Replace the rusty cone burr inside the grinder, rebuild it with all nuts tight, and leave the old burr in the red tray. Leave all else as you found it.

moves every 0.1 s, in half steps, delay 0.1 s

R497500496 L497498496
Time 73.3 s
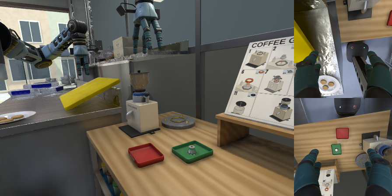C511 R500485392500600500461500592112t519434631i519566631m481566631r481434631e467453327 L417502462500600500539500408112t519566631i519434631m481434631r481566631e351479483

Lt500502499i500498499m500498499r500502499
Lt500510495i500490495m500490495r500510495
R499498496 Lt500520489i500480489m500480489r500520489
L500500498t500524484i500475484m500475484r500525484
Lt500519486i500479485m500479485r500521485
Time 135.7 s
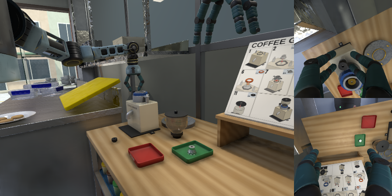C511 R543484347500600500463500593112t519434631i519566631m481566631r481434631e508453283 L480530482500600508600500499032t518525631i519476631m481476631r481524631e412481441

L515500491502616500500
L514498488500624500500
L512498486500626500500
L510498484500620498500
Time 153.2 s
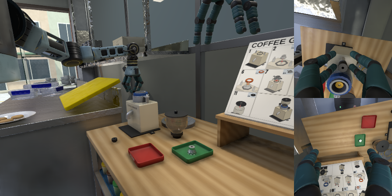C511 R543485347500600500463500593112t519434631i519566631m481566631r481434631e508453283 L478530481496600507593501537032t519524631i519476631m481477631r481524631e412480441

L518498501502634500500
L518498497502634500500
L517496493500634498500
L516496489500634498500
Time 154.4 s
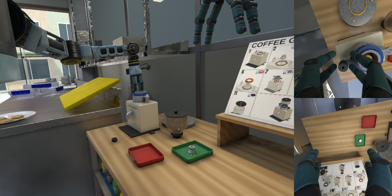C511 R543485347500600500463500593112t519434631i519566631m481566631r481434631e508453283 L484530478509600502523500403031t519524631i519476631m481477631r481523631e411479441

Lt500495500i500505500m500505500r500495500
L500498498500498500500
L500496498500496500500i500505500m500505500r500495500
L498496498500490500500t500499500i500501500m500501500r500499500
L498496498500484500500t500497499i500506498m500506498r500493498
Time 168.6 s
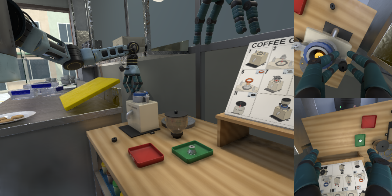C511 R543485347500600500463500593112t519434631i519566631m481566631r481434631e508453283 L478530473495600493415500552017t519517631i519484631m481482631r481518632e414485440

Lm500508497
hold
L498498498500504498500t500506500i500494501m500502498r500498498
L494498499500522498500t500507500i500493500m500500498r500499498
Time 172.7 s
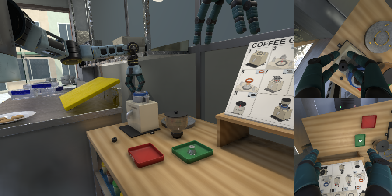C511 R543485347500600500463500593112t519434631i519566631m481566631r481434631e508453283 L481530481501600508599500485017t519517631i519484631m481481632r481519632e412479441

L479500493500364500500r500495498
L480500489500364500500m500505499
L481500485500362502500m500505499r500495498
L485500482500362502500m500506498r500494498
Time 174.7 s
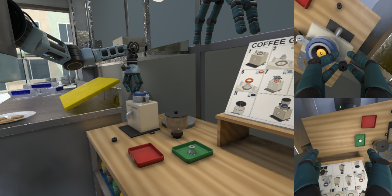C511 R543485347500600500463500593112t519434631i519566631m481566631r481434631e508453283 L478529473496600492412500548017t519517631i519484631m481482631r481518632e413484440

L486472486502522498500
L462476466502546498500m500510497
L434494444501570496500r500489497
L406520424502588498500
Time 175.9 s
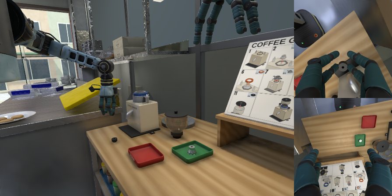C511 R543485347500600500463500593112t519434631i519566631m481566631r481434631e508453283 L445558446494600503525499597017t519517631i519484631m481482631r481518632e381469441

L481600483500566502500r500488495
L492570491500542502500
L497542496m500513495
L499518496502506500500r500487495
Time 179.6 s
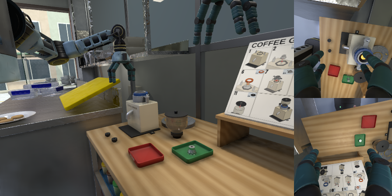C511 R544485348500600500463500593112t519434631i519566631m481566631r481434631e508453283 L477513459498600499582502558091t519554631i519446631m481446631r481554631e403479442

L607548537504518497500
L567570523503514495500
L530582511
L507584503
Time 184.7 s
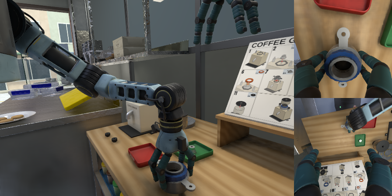C511 R544485347500600500463500593112t519434631i519566631m481566631r481434631e508453283 L513575352500600500586500551070t519543631i519457632m481455631r481545631e449510393

Lt499489500i501519499m501521499r501479499
Lt500496500i500507500m500508500r500492500
Lt500501500i500499500m500499500r500501500
Lt500503500i500497500m500497500r500503500
L498500500t500505500i500495500m500495500r500505500
hold
Lr500502500
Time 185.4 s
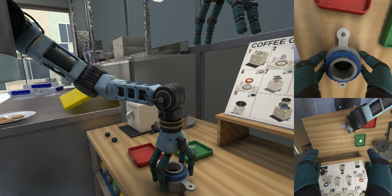C511 R544485347500600500463500593112t519434631i519566631m481566631r481434631e508453283 L513575352500600500586500551079t519548631i519452632m481450631r481549631e449510393

Lt500502500m500501500
L498496500m500501500
L498480500i500499500
L498456500
L498430500
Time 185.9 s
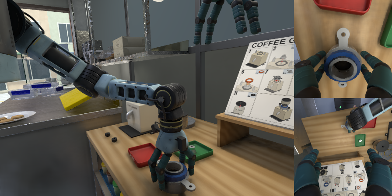C511 R544485347500600500463500593112t519434631i519566631m481566631r481434631e508453283 L513574352500600500586500551082t519549631i519451632m481450631r481550631e449509394

L496414503
L475408522
L452408551e474494565
L424416581
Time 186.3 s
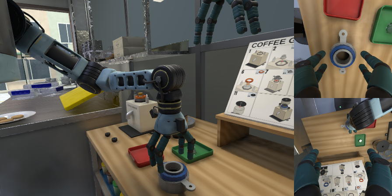C511 R544485347500600500463500593112t519434631i519566631m481566631r481434631e508453283 L510557355501600500586499551083t519549631i519451632m481450631r481550631e448506401

L409422600e435482610
L401428612e427462622
L398430616e419442623
L402432620e407438613
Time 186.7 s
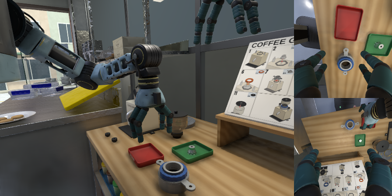C511 R543485347500600500463500593112t519434631i519566631m481566631r481434631e508453283 L494544373502600500586498551083t519549631i519451632m481450631r481550631e435502422

L409434626
L423438634
L437444644
L458450651
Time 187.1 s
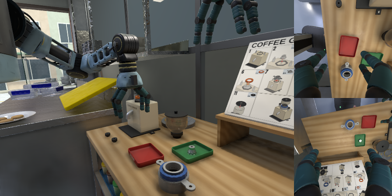C511 R543485347500600500463500593112t519434631i519566631m481566631r481434631e508453283 L481534393501600500586499551083t519549631i519451632m481450631r481550631e416490437

L475456658
L496462661
L513470662
L529476661
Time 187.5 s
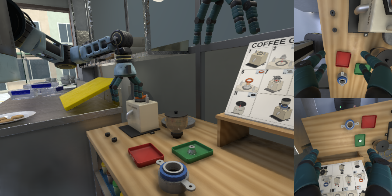C511 R543485347500600500463500593112t519434631i519566631m481566631r481434631e508453283 L478526424500600499586500551083t519549631i519451632m481450631r481550631e404482442

L539482660
L544488655
L545494647
L535504616
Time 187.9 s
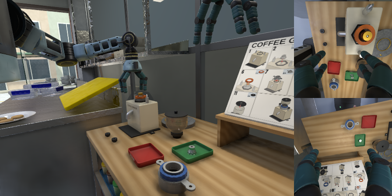C511 R543485347500600500463500593112t519434631i519566631m481566631r481434631e508453283 L485524452499600498586501551083t519549631i519451632m481450631r481550631e410481441

L523514579
L511514541
L505508515
hold
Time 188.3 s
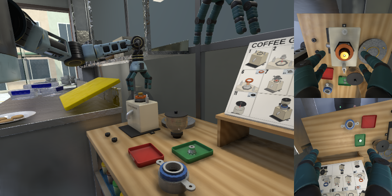C511 R544485347500600500463500593112t519434631i519566631m481566631r481434631e508453283 L488526463499600499586501551083t519549631i519451632m481450631r481550631e415481440

hold
hold
hold
L499518496t499496500i500503500m500504500r500496500
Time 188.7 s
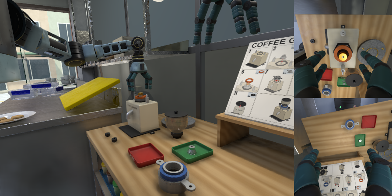C511 R543485347500600500463500593112t519434631i519566631m481566631r481434631e508453283 L488526463500600500586500551083t519549631i519451632m481450631r481550631e416481440

L499538496t499489500i500510500m500511500r500489500
L499552496
L499550496t500495500i500509500m500504500r500496500
L497534496t500497500i500503500m500504500r500496500
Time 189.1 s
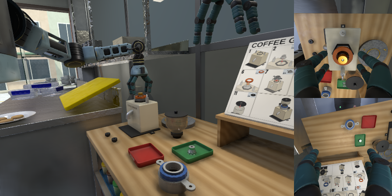C511 R543485347500600500463500593112t519434631i519566631m481566631r481434631e508453283 L489533463500600500586500551065t518540631i519458632m481459631r481541631e415483440

hold
Lt500492499i500509499m500511499r500488499
Lt500497499i500505499m500504499r500496499
Lt500501500i500501500m500500499r500500499
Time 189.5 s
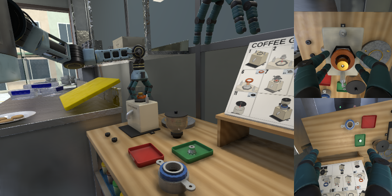C511 R543485347500600500463500593112t519434631i519566631m481566631r481434631e508453283 L488536463500600500586500551056t518535631i519463631m481464631r481536631e415484439

Lt500495501i500505500m500505500r500495500
Lt500496500i500502500m500502500r500498500
Lt500495500i500508499m500508500r500492500
Lt500496500i500504500m500504500r500496500
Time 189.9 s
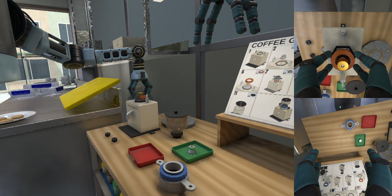C511 R543485347500600500463500593112t519434631i519566631m481566631r481434631e508453283 L488536463500600500586500551048t518532631i519467631m481467631r481533631e415484439

Lt500495500i500505500m500505500r500495500
Lt500498500i500503500m500503500r500497500
Lt500495499i500510498m500510498r500490498
Lt500491497i500516496m500517496r500484496
L499496496t500490498i500517496m500518496r500483496
L499478496t500490498
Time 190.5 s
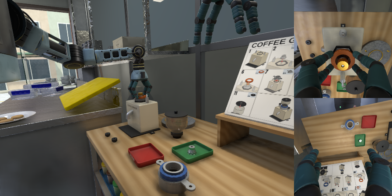C511 R543485347500600500463500593112t519434631i519566631m481566631r481434631e508453283 L488536463500600500586500551042t519529630i519471631m481470631r481530631e415484439

L499458496
L498434498
L497422492500498500500
L487432470500490500500
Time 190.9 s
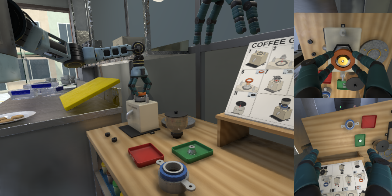C511 R543485347500600500463500593112t519434631i519566631m481566631r481434631e508453283 L488527463500600500586500551041t519529631i519471631m481470631r481530631e415481440

L476456439500482500500
L460498407500478500500
L451534385500480500500
L445562373498484500500
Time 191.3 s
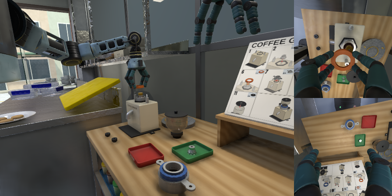C511 R543485347500600500463500593112t519434631i519566631m481566631r481434631e508453283 L484523452501600501581499559041t519529631i519471631m481470631r481530631e407480442

L444576371496486503500
L447588375496484503500
L450596381496484501500
L453608390496482501500
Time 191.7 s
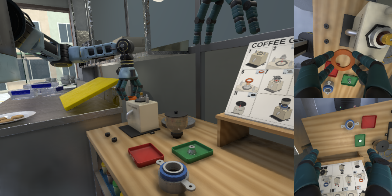C511 R543485347500600500463500593112t519434631i519566631m481566631r481434631e508453283 L476536431500600502575499567041t519529631i519471631m481470631r481530631e399483442

L457618402496482501500
L464630419498480500500
L471634436498480500500
L480626455498482500500
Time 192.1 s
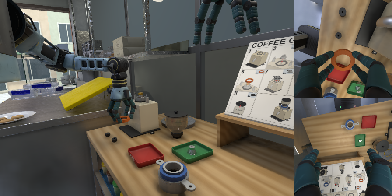C511 R543485347500600500463500593112t519434631i519566631m481566631r481434631e508453283 L469558415500600501566500575041t519529631i519471631m481470631r481530631e398490439

L487610472500486500500
L493582485500492498500
L497554492500496498500
L497528496
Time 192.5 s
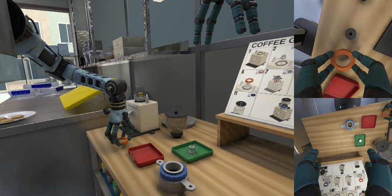C511 R543485347500600500463500593112t519434631i519566631m481566631r481434631e508453283 L467577410500600500560500580041t519529631i519471631m481470631r481530631e399497436

hold
hold
hold
hold
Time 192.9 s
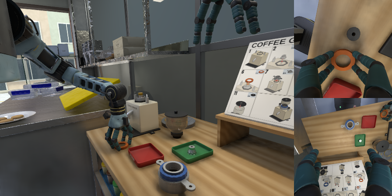C511 R543485347500600500463500593112t519434631i519566631m481566631r481434631e508453283 L467578410500600500560500580041t519529631i519471631m481470631r481530631e399498436

L500498498
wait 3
Lt500492498i501514497m501514497r501486497
Lt500497499i500506499m500506499r500494499
Lt500501500i500499500m500499500r500501500
Lt500503500i500497500m500497500r500503500
Lt500504500i500495500m500495500r500504500
Lt500506500i500494500m500495500r500505500
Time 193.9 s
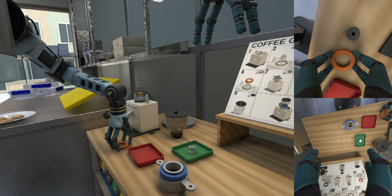C511 R543485347500600500463500593112t519434631i519566631m481566631r481434631e508453283 L467578410500600500560500580047t519532630i519468631m481468631r481533631e399498436

hold
L498500498i500497500r500502500
L498498498t500501500m500499500
L498482500
L500460500
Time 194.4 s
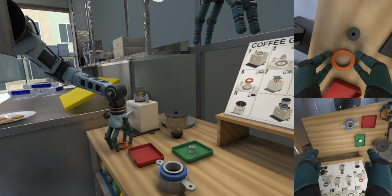C511 R543485347500600500463500593112t519434631i519566631m481566631r481434631e508453283 L467578410500600500560500580056t519536631i519464631m481464631r481536631e399498436

L503424508502506500500
L507390517500514500500
L516366536500518500500
L523360553500520500500
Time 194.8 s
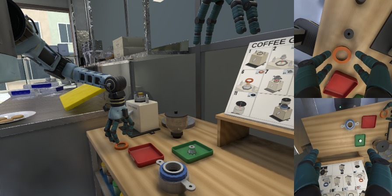C511 R543485347500600500463500593112t519434631i519566631m481566631r481434631e508453283 L468564413501600500564499577056t519536631i519464631m481464631r481536631e397491439

L530364570500518502500
L534370584500518502500
L540378597500518502500
L544388606500518500500
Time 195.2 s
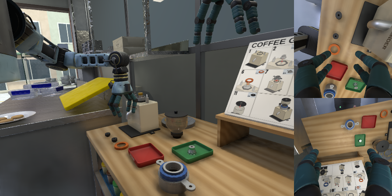C511 R543485347500600500463500593112t519434631i519566631m481566631r481434631e508453283 L473541425500600500572500570056t519536631i519464631m481464631r481536631e399483441

L549402615500520500500
L551418623500520500500
L553444627502520500500
L551472625502520500500
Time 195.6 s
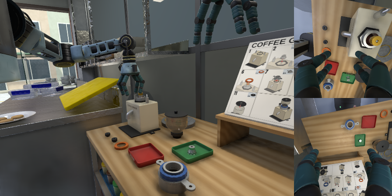C511 R543485347500600500463500593112t519434631i519566631m481566631r481434631e508453283 L483523449500600499580501560056t519536631i519464631m481464631r481536631e408481442

L540504595504518499500
L524526559504514499500
L510528527504510499500
hold
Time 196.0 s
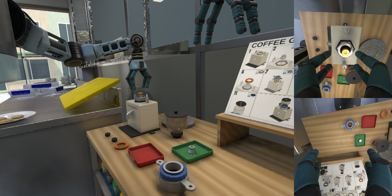C511 R544485347500600500463500593112t519434631i519566631m481566631r481434631e508453283 L488526462500600499586501552056t519536631i519464631m481464631r481536631e416481440

hold
hold
hold
hold
